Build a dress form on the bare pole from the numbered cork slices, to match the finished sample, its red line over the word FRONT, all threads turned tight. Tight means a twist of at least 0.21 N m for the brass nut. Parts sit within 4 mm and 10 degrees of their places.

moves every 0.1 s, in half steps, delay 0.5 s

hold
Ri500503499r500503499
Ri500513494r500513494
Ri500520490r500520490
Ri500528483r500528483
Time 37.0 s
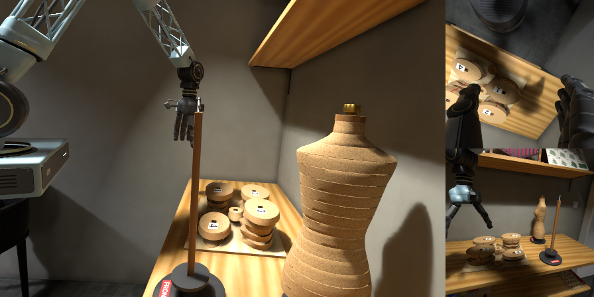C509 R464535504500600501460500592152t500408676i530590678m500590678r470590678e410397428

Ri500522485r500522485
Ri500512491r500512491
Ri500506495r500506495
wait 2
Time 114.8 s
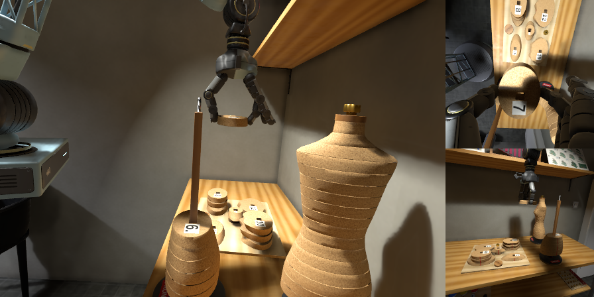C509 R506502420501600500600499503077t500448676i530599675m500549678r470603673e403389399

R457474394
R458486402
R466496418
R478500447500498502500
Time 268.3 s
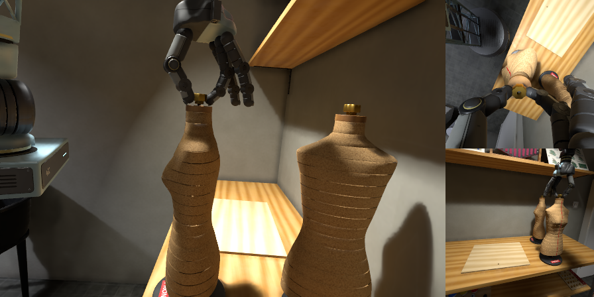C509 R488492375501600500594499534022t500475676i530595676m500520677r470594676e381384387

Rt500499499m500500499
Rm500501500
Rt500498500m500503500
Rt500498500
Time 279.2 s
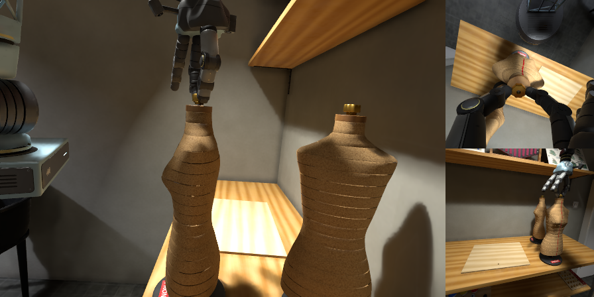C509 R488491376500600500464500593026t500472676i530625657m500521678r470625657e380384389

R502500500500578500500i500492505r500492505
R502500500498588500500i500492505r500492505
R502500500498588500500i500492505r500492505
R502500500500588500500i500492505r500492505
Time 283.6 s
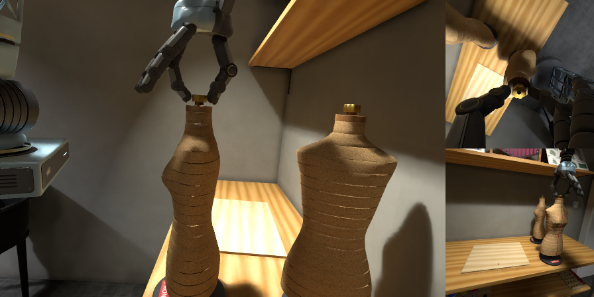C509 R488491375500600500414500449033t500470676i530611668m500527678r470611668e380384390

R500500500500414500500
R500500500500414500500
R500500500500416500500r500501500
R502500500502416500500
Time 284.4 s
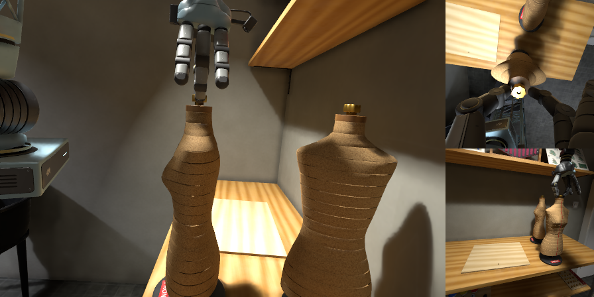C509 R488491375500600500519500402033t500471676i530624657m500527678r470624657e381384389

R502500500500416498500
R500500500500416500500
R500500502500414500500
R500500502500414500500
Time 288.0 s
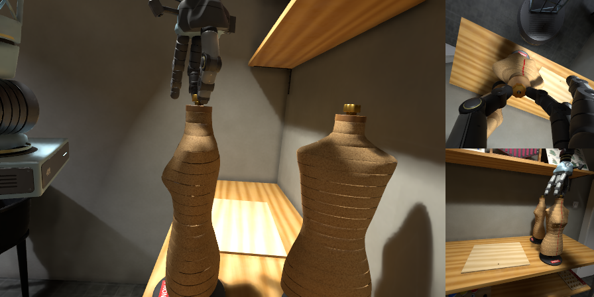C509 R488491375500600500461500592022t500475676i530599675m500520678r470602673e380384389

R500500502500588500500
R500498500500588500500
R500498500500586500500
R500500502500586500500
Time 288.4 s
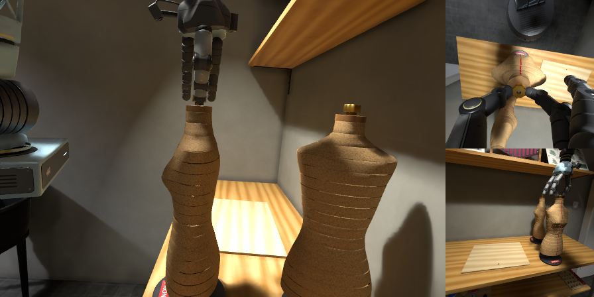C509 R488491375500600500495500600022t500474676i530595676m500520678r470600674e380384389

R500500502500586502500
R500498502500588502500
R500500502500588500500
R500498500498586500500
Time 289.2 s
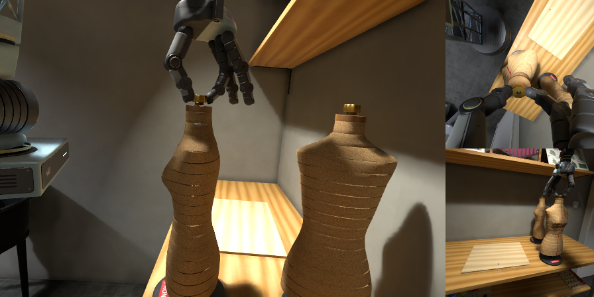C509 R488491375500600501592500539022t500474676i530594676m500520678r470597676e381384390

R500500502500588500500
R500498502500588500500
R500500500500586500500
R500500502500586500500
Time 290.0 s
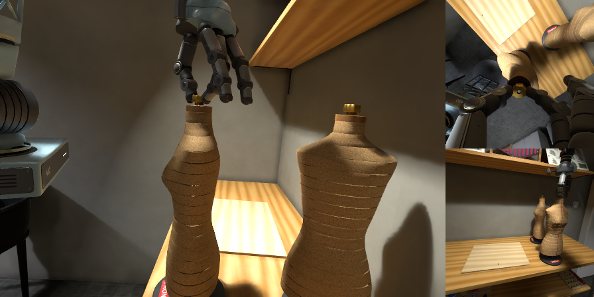C509 R488491375500600500569500427022t500475676i530594676m500520678r470597676e381384390

R500500500500588500500
R500500500500586500500
R500498502500586500500
R500500502500586500500
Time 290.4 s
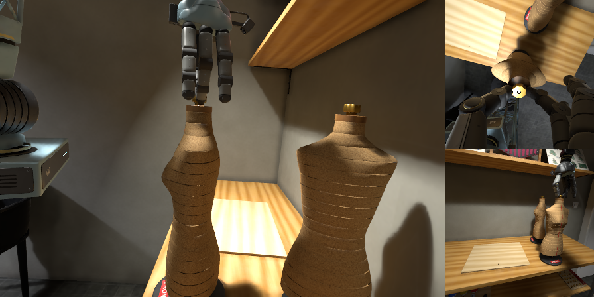C509 R488491375500600500516500401022t500475676i530594676m500520678r470597676e380384390

R500500502500586500500t500508497m500488496
R500498502500586500500t500502499m500497499
R500500500500586500500t500499500m500501500
R498500500500566500500
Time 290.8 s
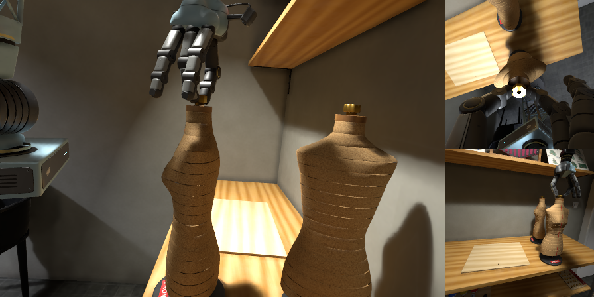C509 R488491375500600500456501410022t500475676i530594676m500520678r470597676e380384390

R498500500500534500500t500499500
Rt500499500m500501500
R500500500t500496500m500503500
Rm500504500
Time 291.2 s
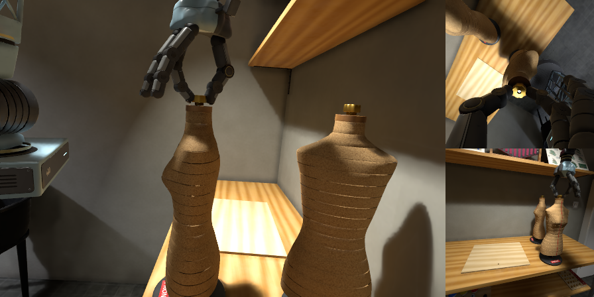C509 R488491375500600501412501452023t500475676i530594676m500521678r470597676e380384390

Rm500503500
Rt500499500i500514493m500502500r500512493
R500500500500482500500t500501500i500517491r500520488
R500500500500450500500i500517490r500520487
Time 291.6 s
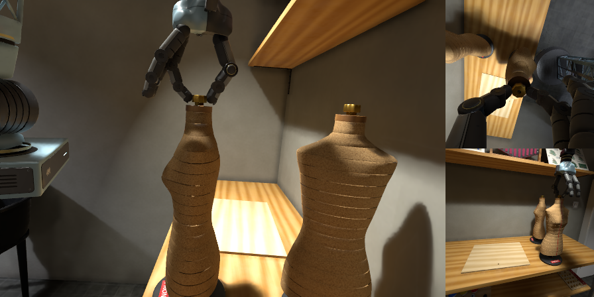C509 R487491375501600501402501480027t500473676i530594676m500523678r470597676e380384390

R500500498500426500500i500516489m500501500r500515489
R500500498500416500500i500514490r500509492
R502500498500414500500i500510492r500505496
R502498500500414500500r500505496
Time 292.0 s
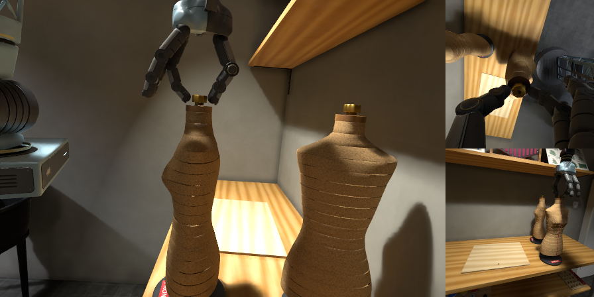C509 R487491375500600501402501480033t500469676i530597675m500526678r470599675e380384390

R502498500500416500500i500502498r500505496
R500500500500416500500r500503497
R500500498502416500500i500501499
R500500498502414500500
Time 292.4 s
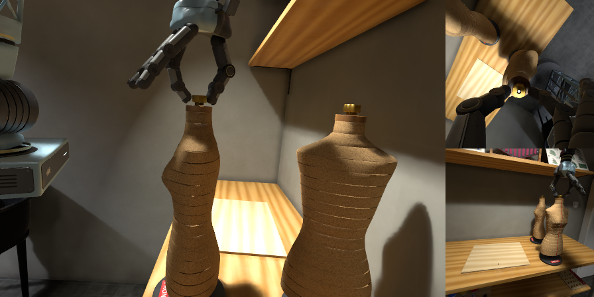C509 R487491375500600500420500440033t500470676i530619662m500527678r470620661e380384390

R502500500500414500500
R502500500500414500500
R502500502500414500500
R500500500502412500500
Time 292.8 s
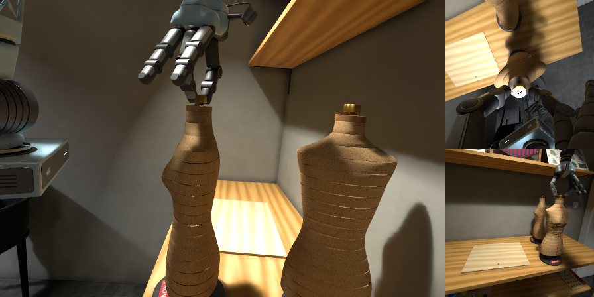C509 R488491375500600500469500405033t500470676i530624657m500527678r470624658e380384390

R500500502502412500500
R500500502500412500500
R502500502500412500500
R500500500500412500500
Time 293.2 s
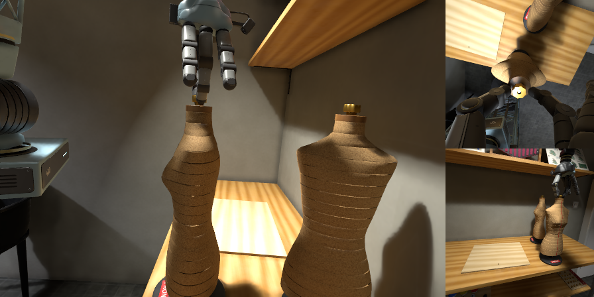C509 R488491375500600500529500404033t500470676i530625657m500527678r470625657e381384390

R500500500502412500500
R500500500502412500500
R500500500500412500500
R500500500500412500500
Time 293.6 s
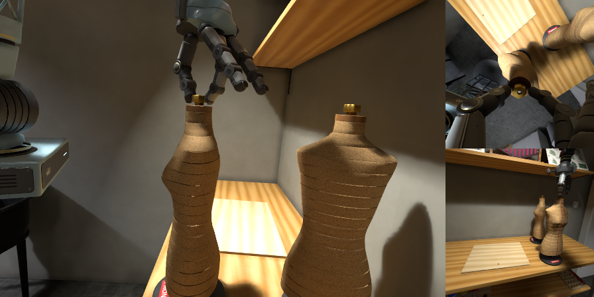C509 R488491375500600500579500439033t500470676i530625657m500527678r470625657e381384390

R500500502500412500500
R500498502502412500500
R500500502500414500500
R498500500500414500500
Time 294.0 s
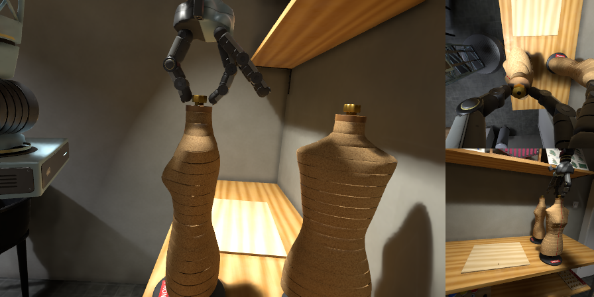C509 R488491375500600501600500498033t500470676i530625657m500527678r470625657e381384390

R498500500500416500500
R500500500502416500500
R500500502502416500500
R500500500500414500500t500503500m500496500
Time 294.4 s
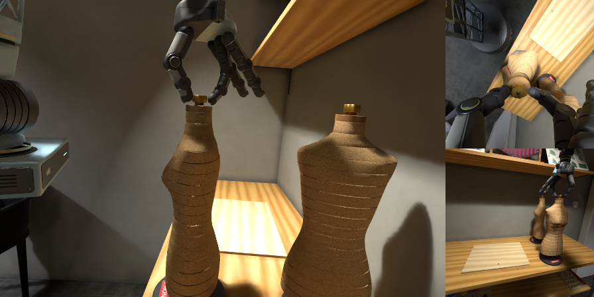C509 R488491376500600500582500557033t500470676i530625657m500527678r470625657e381384390

R498500500500414500500t500506500m500494500
R498500500500416500500t500501500
R498500500500438500500m500494500
R500500500500468500500t500503499m500498499
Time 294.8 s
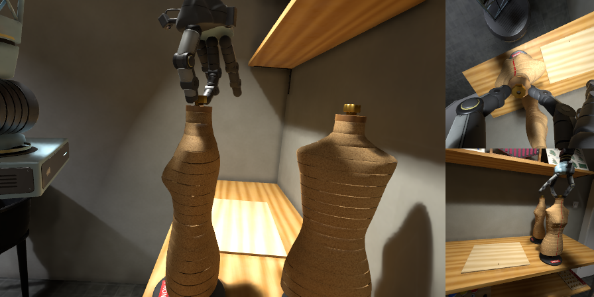C509 R488491376500600500535500594033t500470676i530625657m500527678r470625657e381384390

R500498500t500507498i500498502m500493497r500498502
Rt500511497i500493506m500488495r500493506
Rt500513496i500493506m500483494r500493506
Ri500492506r500492506
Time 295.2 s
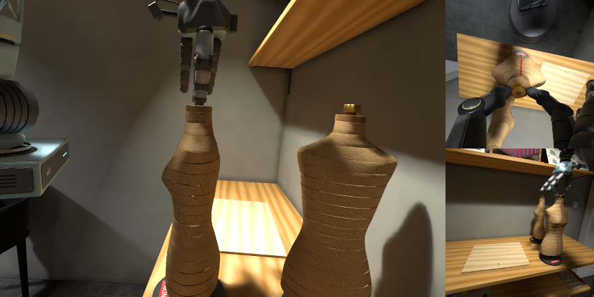C509 R488491375500600500476500597027t500472677i530625657m500523678r470625657e381384390

Rt500513496i500492506m500483494r500492506
R500498500500508500500i500492506r500492506
R500498502500538500500i500492505r500492505
R500500502500568500500i500492505r500492505
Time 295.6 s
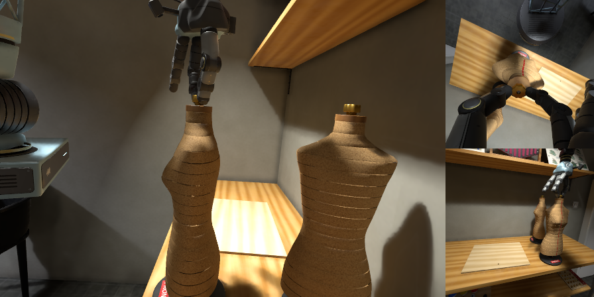C509 R488491375500600500462500592023t500474676i530622659m500520678r470623659e380384390

R500500502500582500500i500492505r500492505
R502498500500586500500i500492505r500492505
R502498500498586500500i500492504r500492504
R500500500498586500500
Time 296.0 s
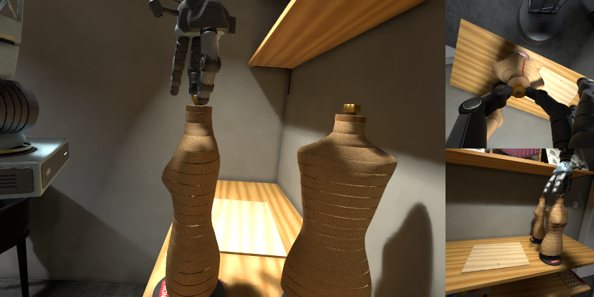C509 R488491375500600500464500593022t500474676i530613666m500520678r470613666e381384390

R500500500500586500500
R500498500500588500500i500496501r500496501
R500498500500590500500
R500500500498590500500
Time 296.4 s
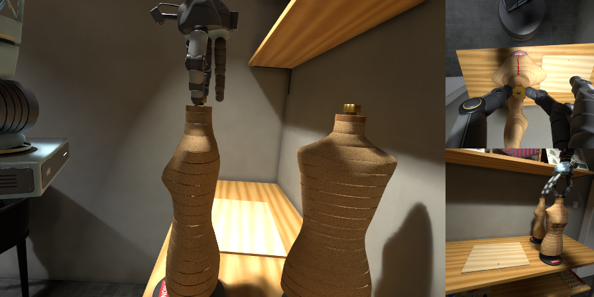C509 R488491375500600501516499599022t500474676i530603673m500520678r470603673e381384390

R500500500500588500500
R500498500500588500500
R500498500500588500500
R500500500498588500500
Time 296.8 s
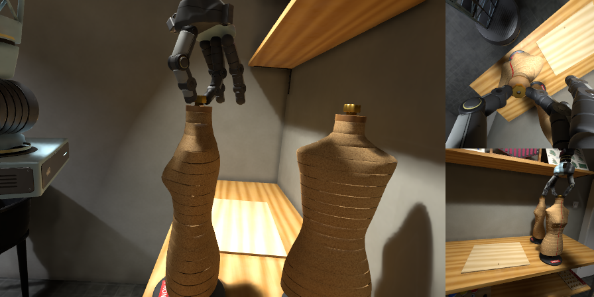C509 R488491375500600501570499572022t500474676i530596675m500520678r470597675e381384390

R500500500500588500500
R500498500500588500500
R500498500500588500500
R500500500500588502500
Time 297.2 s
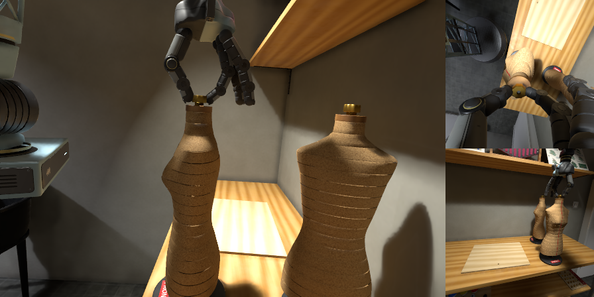C509 R488491375500600501599500517022t500474676i530594676m500520678r470594676e381384390

R498500500500588500500
R500498500500586500500
R498498500500586500500
R500500500500586500500
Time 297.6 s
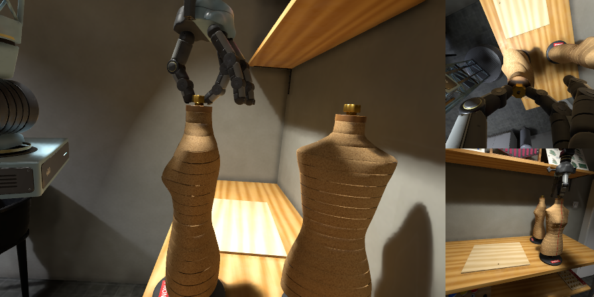C509 R488491375501600501590500456022t500474676i530594676m500520678r470594676e381384390

R498498500500586500500
R498498502500584500500
R500500502500584502500
R498500502500586502500
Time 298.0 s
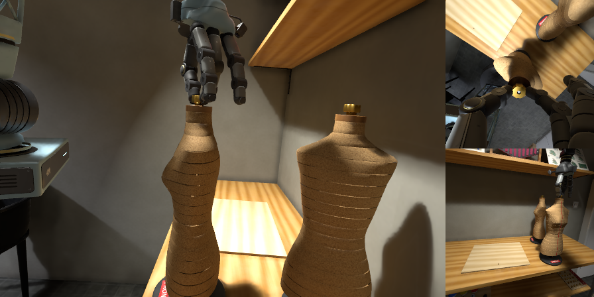C509 R488491375501600500547500412022t500475676i530594676m500520678r470594676e381384390

R498500502500586500500
R498498502500586500500
R498498502500584500500t500509497m500486495
R500500502500584500500t500504499m500495498
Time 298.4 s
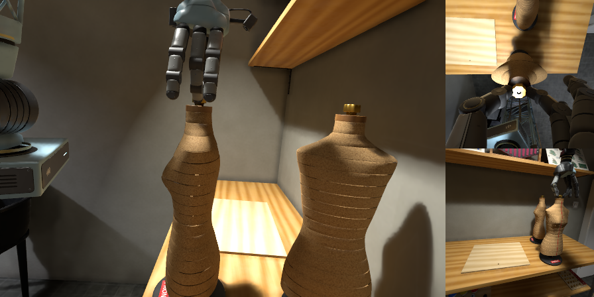C509 R488491375501600501489501401022t500475676i530594676m500520678r470594676e380384390

R498500502498586500500t500499500m500500501
R498500502498576500500m500501500
R500500500500546500500t500499500
Rm500500499
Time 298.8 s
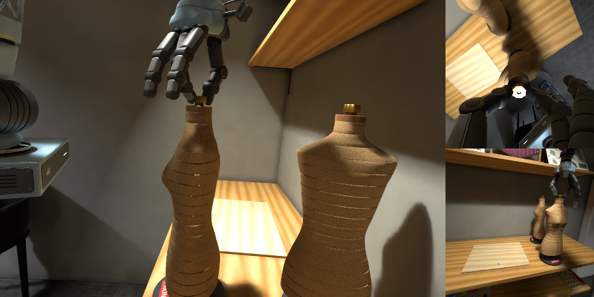C509 R488491375500600501434501425022t500475676i530594676m500520678r470594676e380384390

Rt500498499i500504498m500502499r500504498
Rt500496499m500504499
Rt500496499m500505499
R500498500500486500500t500498500i500506497m500503500r500506497
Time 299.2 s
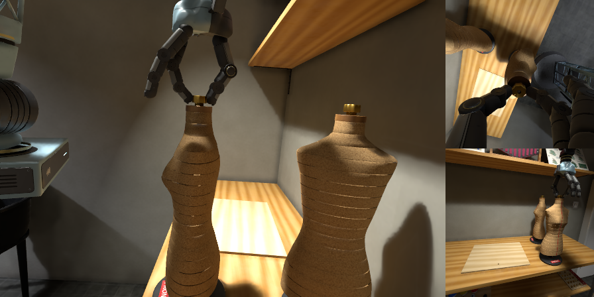C509 R487491375500600500404500473026t500473676i530594676m500522679r470594676e380384390

R500500500500456500500t500501500i500513493r500513493
R500500500500428500500i500520488r500520488
R500500498500414500500
R502500498500412500500i500511493r500511492
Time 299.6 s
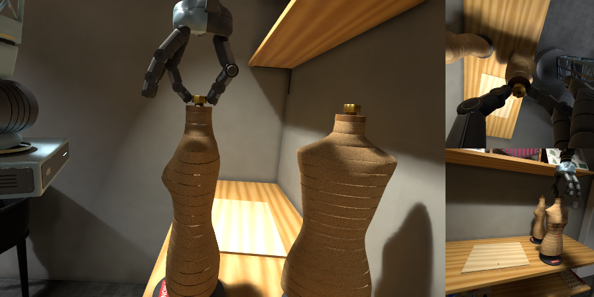C509 R488491375500600501402500480030t500471676i530596675m500525678r470597675e380384390

R502500500500414500500i500508494r500508494
R502500500502414500500i500506495r500506495
R500498500502414500500r500504497
R500500498500414500500r500502498
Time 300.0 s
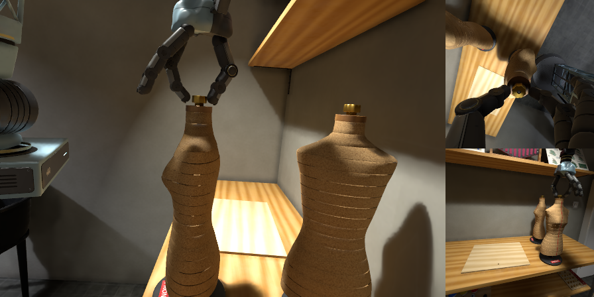C509 R487491375500600500411500455034t500470676i530609668m500528678r470609668e380384390

R500500500500414500500
R502500500500412500500
R502500500502412500500
R500500500502414500500
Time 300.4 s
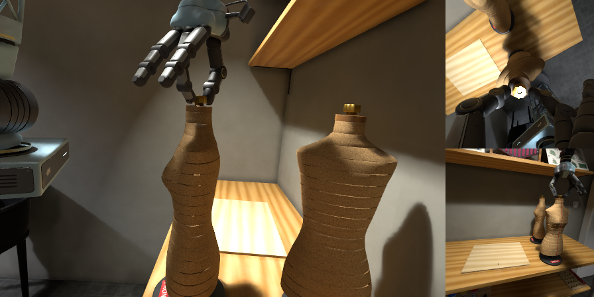C509 R488491375500600500454500411034t500470675i530622659m500528678r470622659e381384390

R500500500502414500500
R500500500500414498500
R502500502500414498500
R500498502500414500500
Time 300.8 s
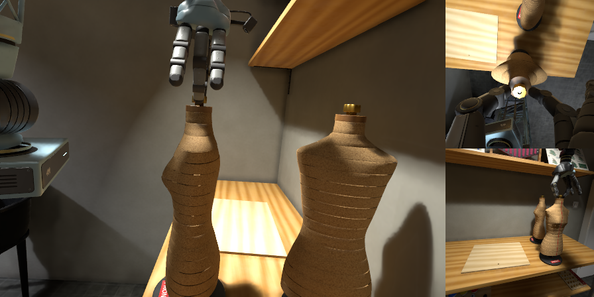C509 R488491375500600500514500401034t500471675i530624657m500528678r470624657e381384390

R500498502500414500500
R500500500500414500500
R500500500500414500500
R500500500500414500500
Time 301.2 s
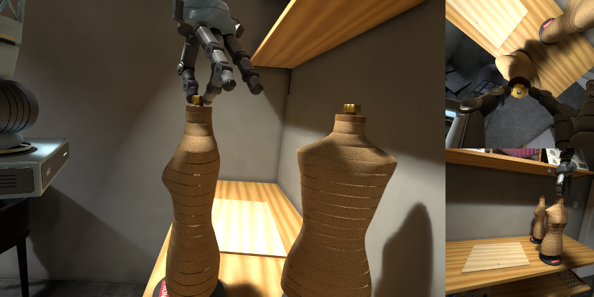C509 R488491375500600501568500427034t500471675i530624657m500528678r470624657e381384390

R500500500502414500500
R500500502502414500500
R500500502500414500500
R500500502500412500500
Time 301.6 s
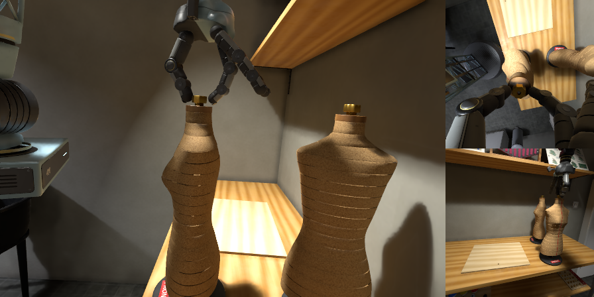C509 R488491375501600500598500480034t500471675i530624657m500528678r470624657e381384390

R498500500500412500500
R500500500500414500500
R500500500500414500500
R500500502500414500500
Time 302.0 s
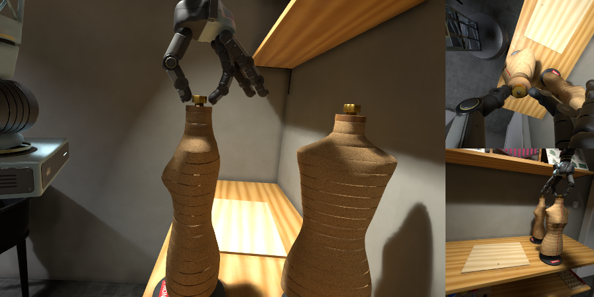C509 R488491375500600501592499540034t500471675i530624657m500528678r470624657e381384390

R498500500500414500500
R498500500500414500500t500502500m500498500
R498500500500414500500t500499500m500494500
R498500500500416500500m500491500
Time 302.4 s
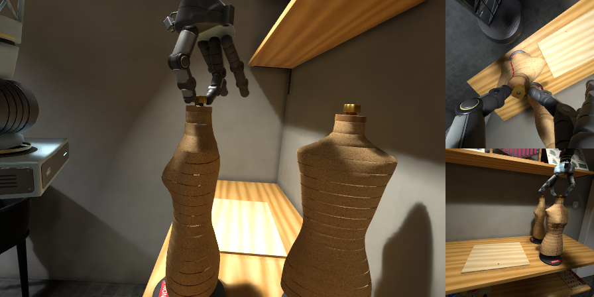C509 R488491375500600501551499586034t500470676i530624657m500528678r470624657e381384390

R500500500500442500500t500499500m500489500
R500500500500474500500t500505499i500499501m500495498r500499501
Rt500515496i500494505m500484493r500496504
Rt500523492i500493506m500471485r500493505
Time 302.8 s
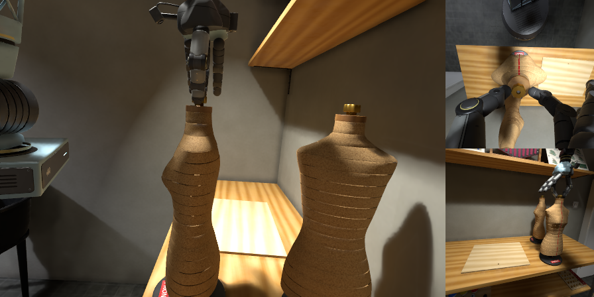C509 R488491376500600500492500600033t500470676i530624657m500527678r470624657e380384390

Rt500526490i500492506m500465481r500492506
R500498500t500524490i500492506r500492506
Rt500525490i500492506m500464481r500492505
R500498500500512500500i500492505r500492505
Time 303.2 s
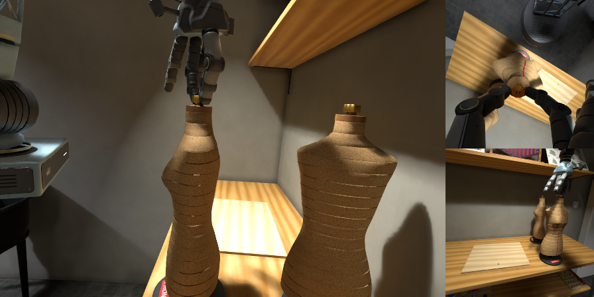C509 R488491376500600500452500588026t500470676i530624657m500520678r470624657e380384390

R500498500500544500500i500492505r500492505
R500500500500574500500i500492505r500493504
R500500500500588500500i500492505r500494504
R500500500500588500500i500492505r500494504
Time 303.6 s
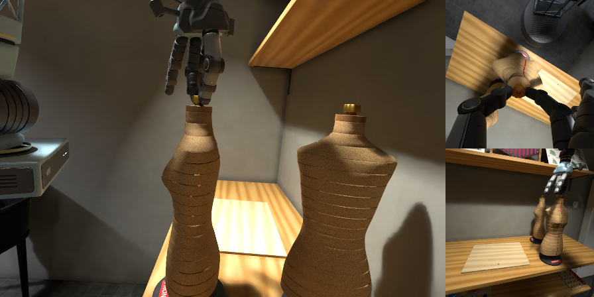C509 R488492376500600500453500588021t500474675i530615664m500519677r470616663e380384390

R500502500500588500500i500494503r500495503
R500502500500588500500r500493504
R500502500500588500500r500493503
R500502500500588500500i500497501
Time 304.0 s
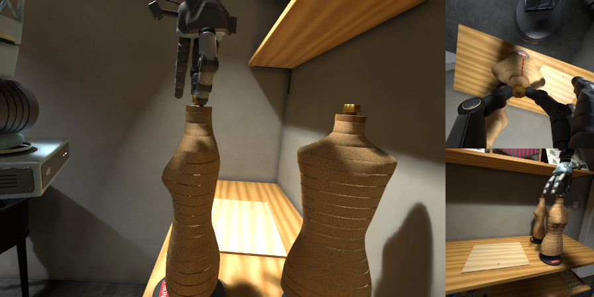C509 R488492376500600500478500598021t500475675i530606671m500519677r470606670e381384390

R500502500500588502500
R500502500500588502500
R500504500498588500500
R500502500498588500500
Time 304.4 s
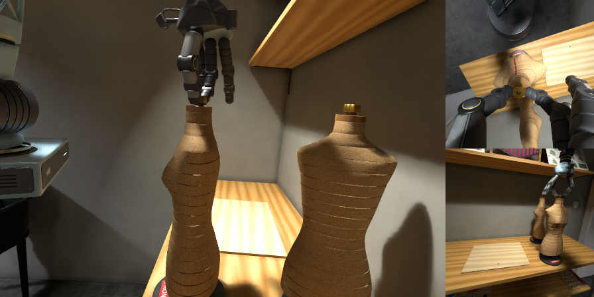C509 R488492375500600501540499592021t500475675i530598675m500519677r470600674e381384390

R500502502500588500500
R500504502500588500500
R500502502500588500500
R500502502500588500500
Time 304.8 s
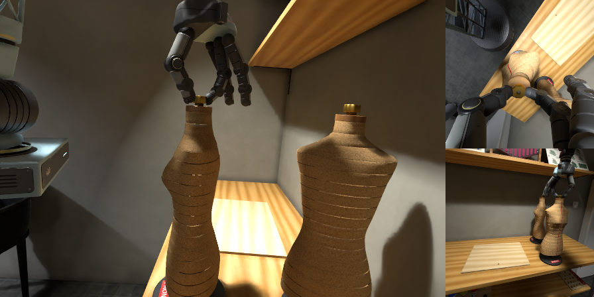C509 R488492375500600501586500552021t500475675i530595676m500519677r470594676e381384390

R500502500500588500500
R498502502500588500500
R500504502500588502500
R500502502500588502500
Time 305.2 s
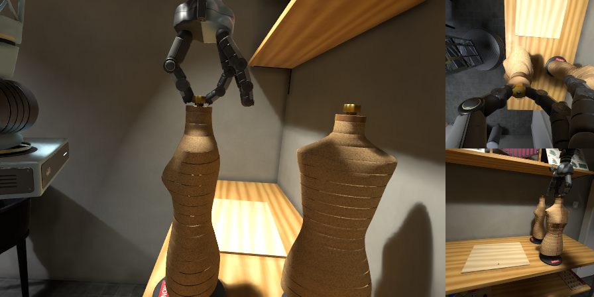C509 R488492375500600500600500492021t500475675i530595676m500519677r470594676e381384390

R500502502500588500500
R500502502498588500500
R500502502500588500500
R500504502500588500500
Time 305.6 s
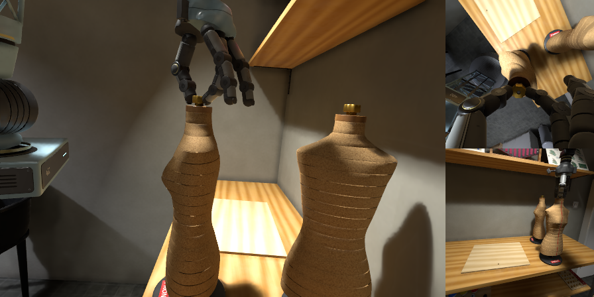C509 R488492375501600500576500435021t500475675i530595676m500519677r470594676e381384390

R500502502500588500500m500464482
R500502502500584500500
R500502502500578500500
R500502502500572500500
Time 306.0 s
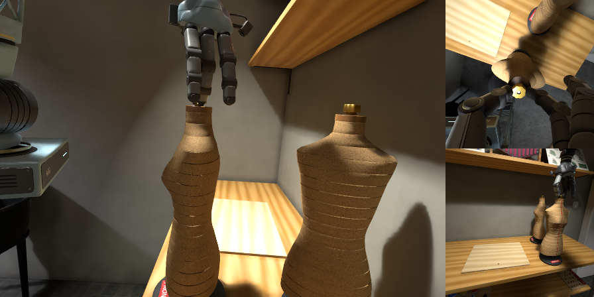C509 R488492375500600500524500403021t500475675i530595676m500519677r470594676e381384390

R500504502500570500500
R500502502500560500500
R500502502500536500500
hold
